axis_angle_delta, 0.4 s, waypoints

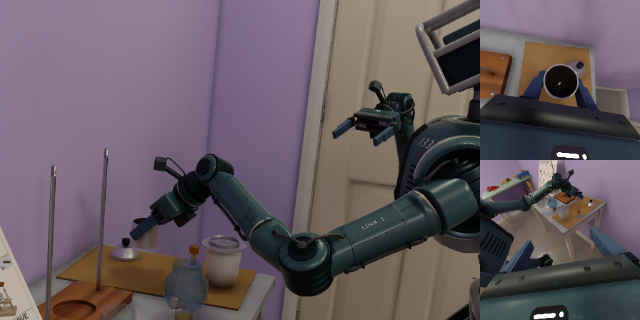R 278 -221 301, 43 81 -39, 88 -48 -3, 110. L 664 176 98, 70 -5 -71, -7 -100 -1, 55. Base. Camera 176 1342 515, 24 -95 -19, -96 -26 10

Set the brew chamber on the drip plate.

right position: 0.0 0.0 0.0
left position: -11.3 -2.4 5.1; rotation: -0.02 0.04 -1.00 6.9; gripper: 4.7
base: 0.0 0.0 0.0
